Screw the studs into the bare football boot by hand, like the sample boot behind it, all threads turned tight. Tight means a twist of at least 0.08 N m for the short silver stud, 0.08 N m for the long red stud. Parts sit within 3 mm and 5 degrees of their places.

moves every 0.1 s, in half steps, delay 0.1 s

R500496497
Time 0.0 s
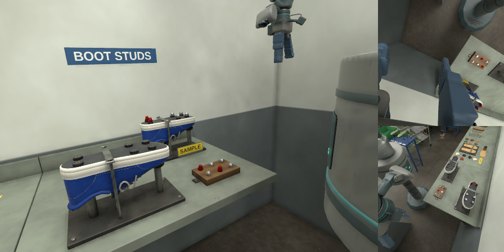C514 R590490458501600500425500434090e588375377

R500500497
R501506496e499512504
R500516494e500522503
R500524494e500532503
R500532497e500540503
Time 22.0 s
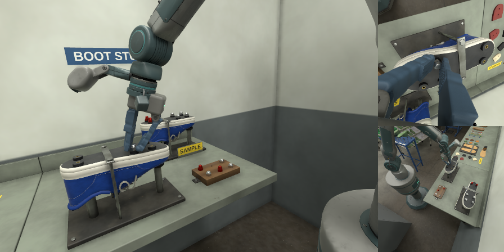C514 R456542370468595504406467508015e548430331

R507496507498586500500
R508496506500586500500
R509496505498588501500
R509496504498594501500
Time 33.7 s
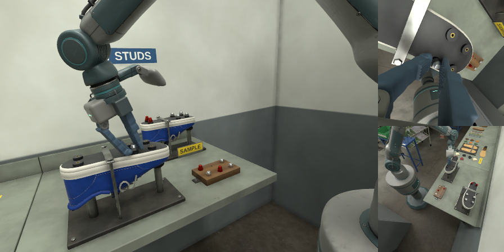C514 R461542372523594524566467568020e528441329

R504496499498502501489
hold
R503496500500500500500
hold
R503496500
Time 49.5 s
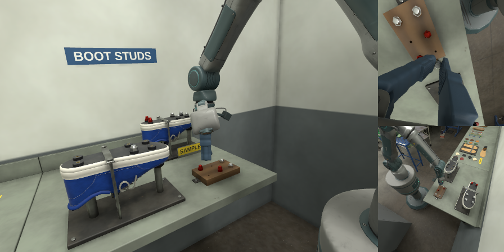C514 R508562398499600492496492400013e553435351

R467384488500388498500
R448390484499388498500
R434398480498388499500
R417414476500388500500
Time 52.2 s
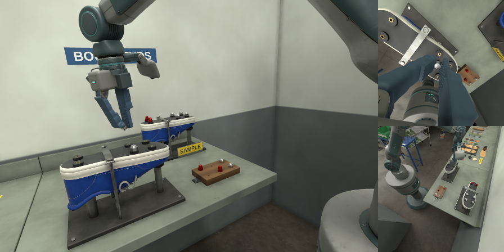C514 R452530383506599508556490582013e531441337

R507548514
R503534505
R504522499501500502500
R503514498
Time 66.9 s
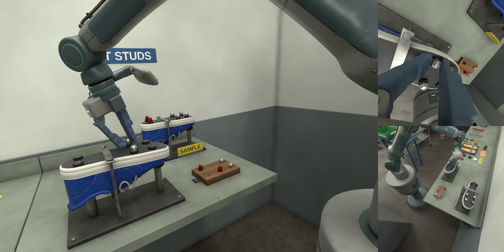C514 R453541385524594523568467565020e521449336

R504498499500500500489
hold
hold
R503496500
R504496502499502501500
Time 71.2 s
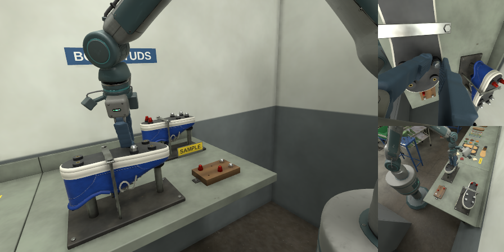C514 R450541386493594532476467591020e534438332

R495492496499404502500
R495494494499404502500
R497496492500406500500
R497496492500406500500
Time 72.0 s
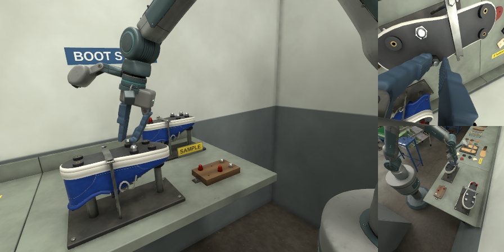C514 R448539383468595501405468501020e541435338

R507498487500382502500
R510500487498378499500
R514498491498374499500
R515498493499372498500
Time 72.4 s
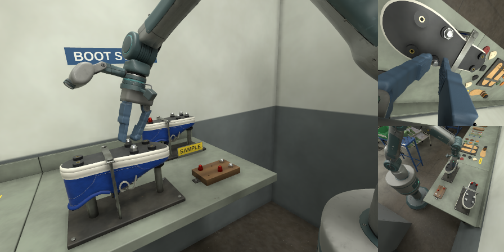C514 R449539381478595478434469432020e535441345

R518498495499374498500
R516500498500374498500
R516498500500374498500
R516498503500374498500
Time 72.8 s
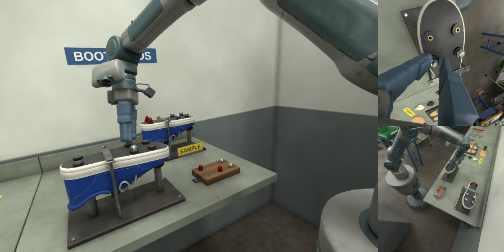C514 R452539380504595469512469406020e525451350

R515498506500374500500
R513498510500374500500
R509498511502376499500
R506498512502376499500
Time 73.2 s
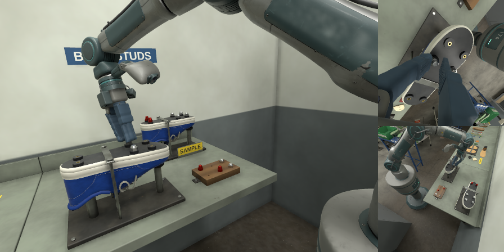C514 R454539381527595483581468451020e518457348

R504500514502374499500
R501502514502376500500
R499506508502402500500
R498510506502432501500
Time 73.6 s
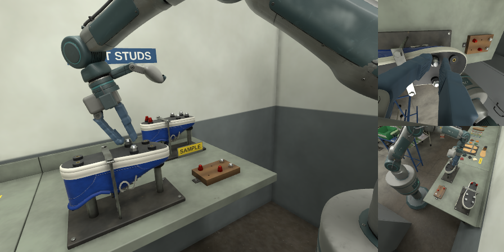C514 R454540384531595510589468531020e518453340

R499508502502464501500
R502502501
hold
hold
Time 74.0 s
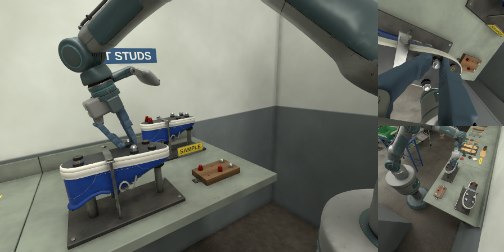C514 R454542385526594520575467558020e520450337

R503496500500500500489
hold
hold
hold
hold
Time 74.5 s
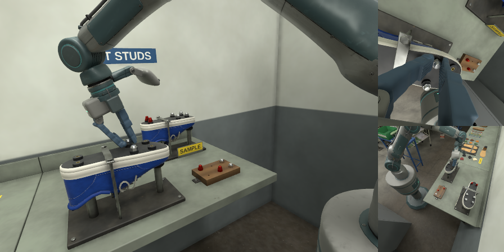C514 R453542385526594520575467558015e520450337

hold
R504498498500524500500
R505498494500570500504
R506498489500610500500
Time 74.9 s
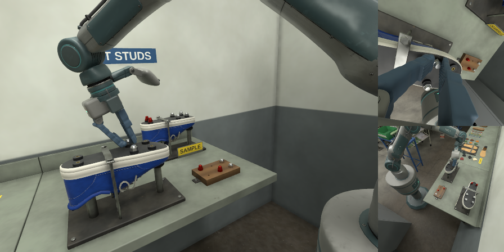C514 R453542385527594519578467554015e519451338

R504498489502624501500
R504498489502626501500
R501498490500626502500
R499498490500628502500
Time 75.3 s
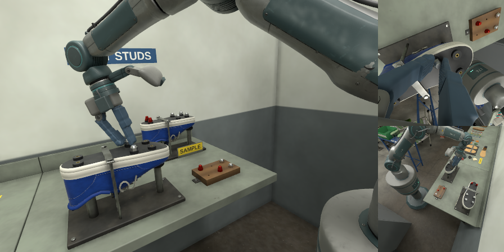C514 R454542382532595494592467480015e516458345

R497498493500628500500
R496498493500628500500
R494498494500626500500
R495498497500626500500
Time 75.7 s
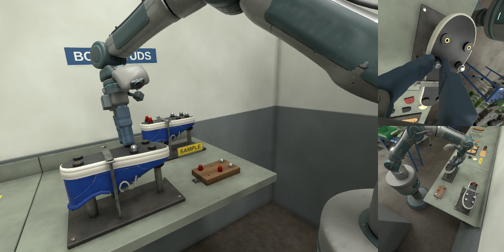C514 R452542381515595472543468415015e521455351

R494498500500628500500
R494498501500628500500
R495498505500628500500
R498498505498626501500
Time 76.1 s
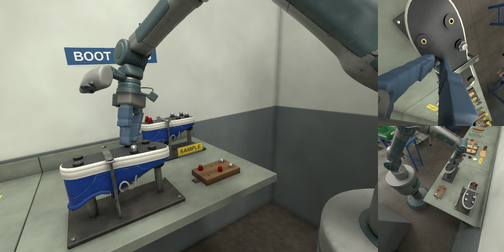C514 R450542381487595472461469413015e531446348

R498498508500626500500
R502498507499622499500
R503498507498612499500
R504498506500602500500
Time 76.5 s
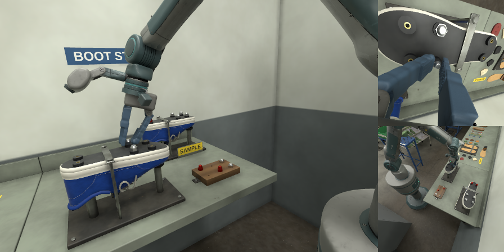C514 R448542382469595493409468475015e539437341

R505498505500594500500
R506498506500592502500
R507498505498592502500
R508498504498592501500
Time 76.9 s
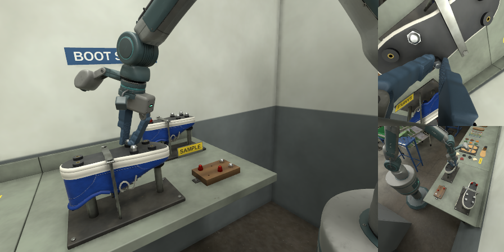C514 R449542384471595515414468539015e540435335

R508498502498592501500
R510498502500598500500
R513498501500608500500
R512498500500602500510
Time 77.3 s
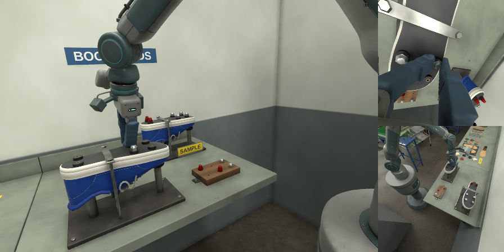C514 R450542386486595529456467584015e536436332

R509498499499564502506
hold
hold
hold
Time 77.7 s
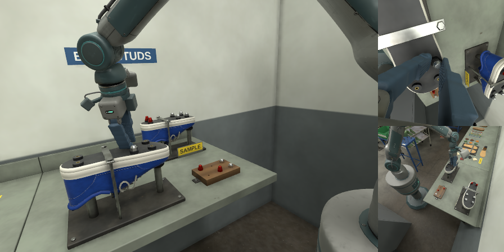C514 R451542386500594533500467594021e531440332

hold
R500492500500480500500
R496486502500458500500
R494482499500428500500
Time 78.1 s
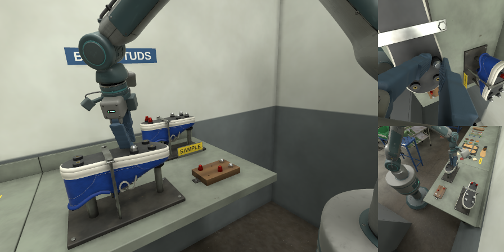C514 R451541386498594533491467594021e531439332

R495488497500406500500
R495490496499398502500
R494494494499402502500
R495496493499406502500
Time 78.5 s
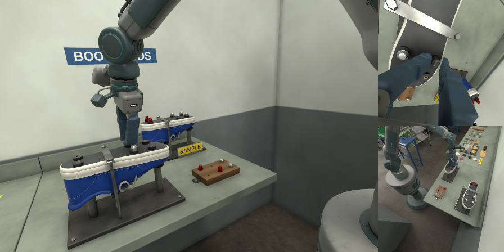C514 R449539385479595525437468570021e538435332

R498498491500406500500
R499496491499406503500
R500496489498404501500
R502498489498400500500
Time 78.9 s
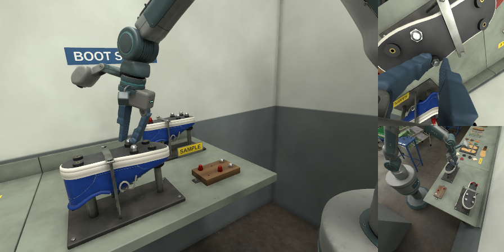C514 R448540383469595507407468517021e541434336

R502500488500392500500
R506498489500386500500
R508496488498380499500
R512498488497380501500
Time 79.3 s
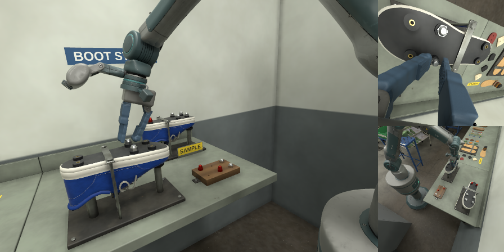C514 R449539381474595484421469447021e538438342

R514500491497378500500
R515498494500378500500
R516498496499380498500
R516498497500380498500
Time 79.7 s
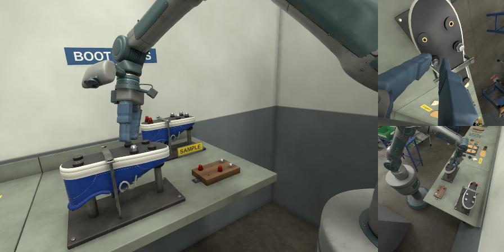C514 R451539380496595469489469406021e530447349

R516500501500380498500
R515502504500380500500
R512506506501390498500
R509510508501416498500
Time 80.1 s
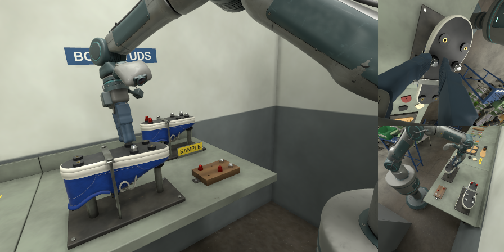C514 R454540381521595476563468429021e520455350

R505510506502446499500
R504504502500476500500
R503500501
R503498501500500500500
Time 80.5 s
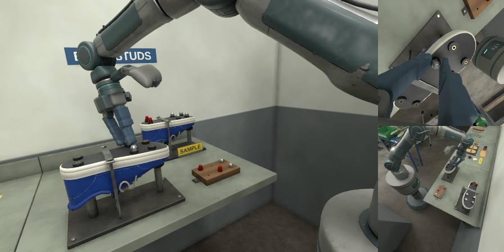C514 R454542381528595484583467454021e517458348

hold
hold
R504498498500500500488
hold
hold
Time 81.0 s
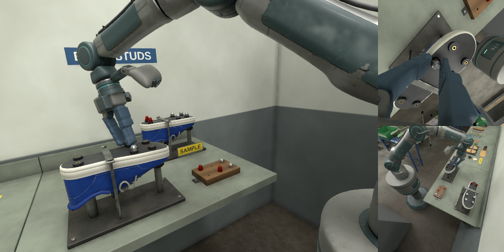C514 R454542382529595485583467454021e516458348

hold
hold
hold
R505498497501518502500
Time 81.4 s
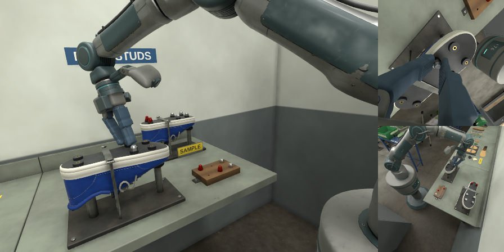C514 R454542382529594484582467454015e516458348

R502498495501558502500
R498498492500594500500
R495498493500612500500
R494498494500616500500
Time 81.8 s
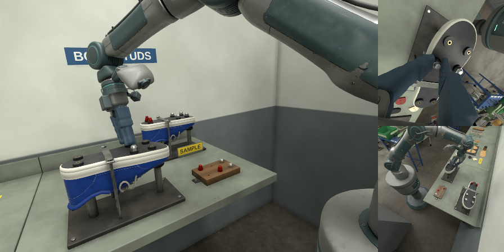C514 R453542381519595474554468423015e519457350

R493498496500616500504
R493498497500614500500
R494498501500614500500
R494498502500614500500
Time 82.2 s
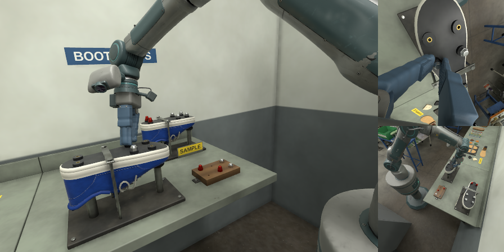C514 R451542380494595469482469407015e527450350

R495498505500614500500
R496498506500614500500
R498498507500614500500
R500498508500612500500
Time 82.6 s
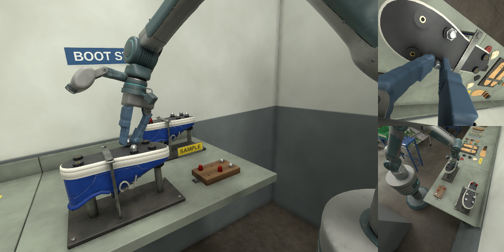C514 R449542381473595483421468448015e536441345

R502498508500608500500
R504498508500602500500
R505498507500596500500
R506498508500592500500
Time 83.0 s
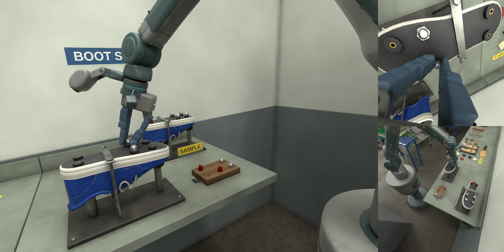C514 R448542383469595506407468516015e540436338

R507498507500592500500
R508498505500592500500
R509498504498590501500
R510498503500582503500
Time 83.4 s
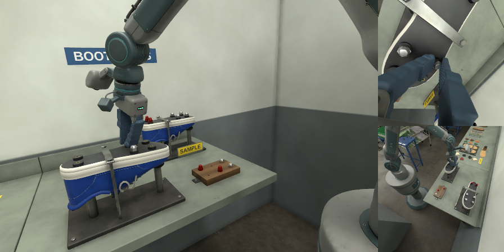C514 R449542385479595525435468569014e539435333

R510498501501574501500
R509498501500560500500
R509498500498544499500
R507500499500526500500
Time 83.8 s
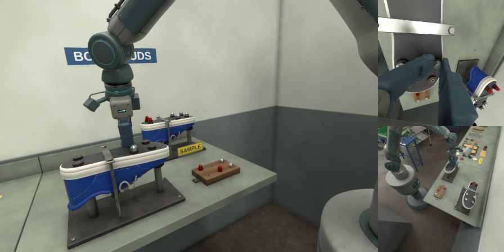C514 R450542386491594532473467591015e534437332

R505500497500512500500
hold
hold
R503500497500502500510
R503500497500502500507
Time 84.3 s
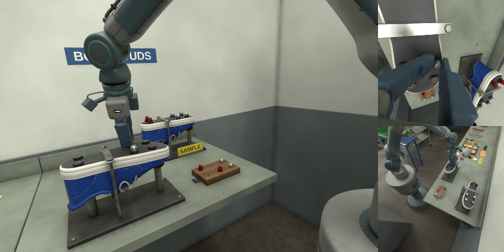C514 R451542386494594533480467592016e533438332

hold
hold
R503498497
R503484497
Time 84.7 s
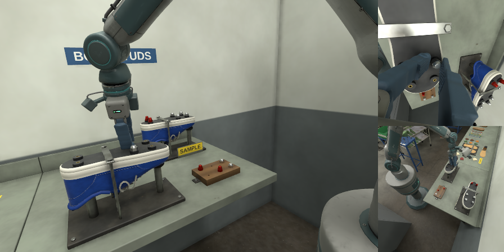C514 R451542386494594533481466592023e533438332

R505464497498496499500
R511440499496476501500
R519428506496452501500
R541436516494430498500
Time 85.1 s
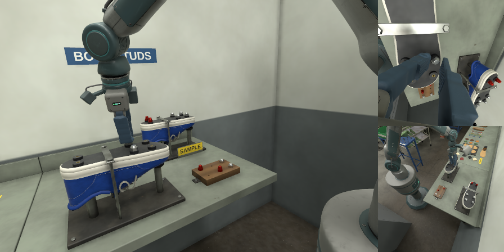C514 R451536385492595532475467591023e536436331

R561450521495418496500
R577472528493412496500
R587494530494410495500
R593514532496410495500
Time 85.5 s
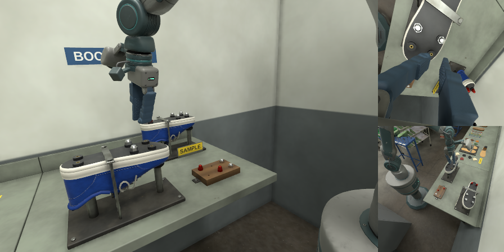C514 R462526389480596520430472566023e550429331

R596526530499410494500
R598534529499408492500
R600544530498402490500
R605552530499396490500
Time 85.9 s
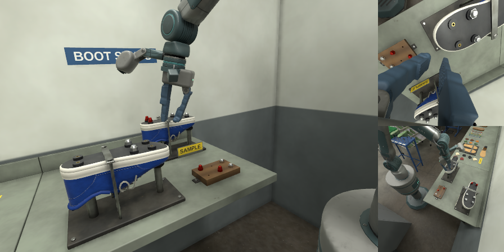C514 R481531396477597504403477511023e559427335

R608558531503392492500
R608562529504392493500
R605566531505392491500
R605572531507394491500
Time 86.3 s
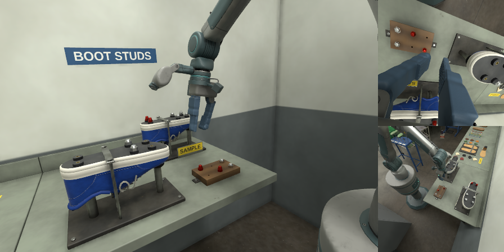C514 R502542402484598490420482442023e561429344

R599574530507394493500
R592572529509394495500
R578570524509396496500
R560562520509404496500
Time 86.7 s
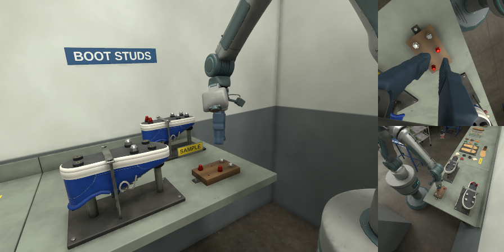C514 R522558409497599488481487403023e561433353

R540552512506434498500
R523540508504466499500
R510524503502488499500
R503508499503496499500
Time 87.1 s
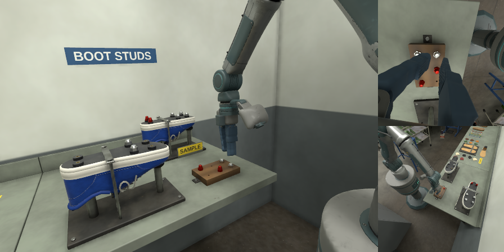C514 R531569412502600491529491405023e561437359

hold
hold
hold
hold
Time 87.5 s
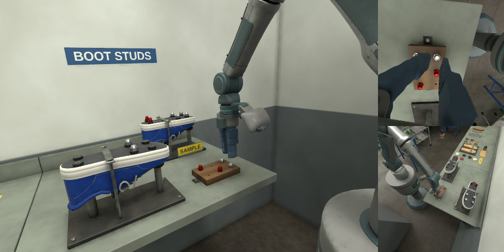C514 R532570412503600492530492405023e560437360

hold
R499498497
hold
R499498497
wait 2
R502522494
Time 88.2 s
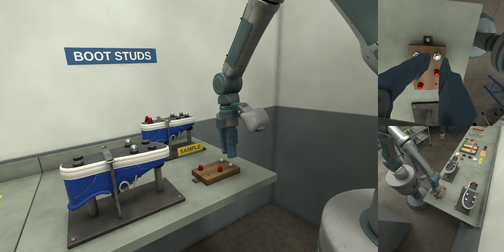C514 R531570412503600492530492405023e560437360

R501546490500502500500
R501550490
R501534496
R500520500
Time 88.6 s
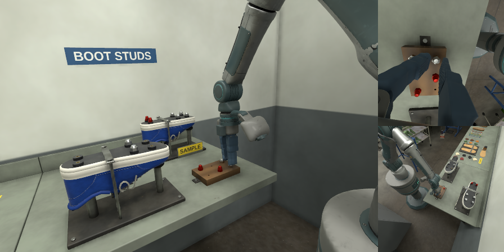C514 R531578411503600492529491405023e558440363

R500514500
R500508500
hold
hold
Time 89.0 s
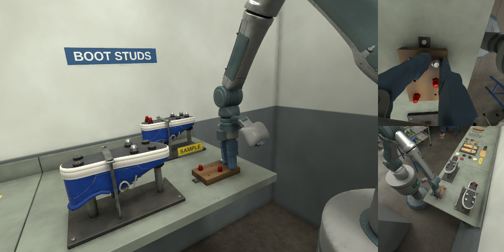C514 R531581411503600492529492405023e557442365

R501502498500500500487
hold
hold
hold
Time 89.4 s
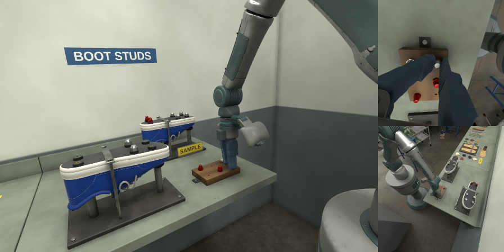C514 R531581411503600492529492405013e557442365

R501494496
R501478496
R495454496500490500500
R484434491500472500500
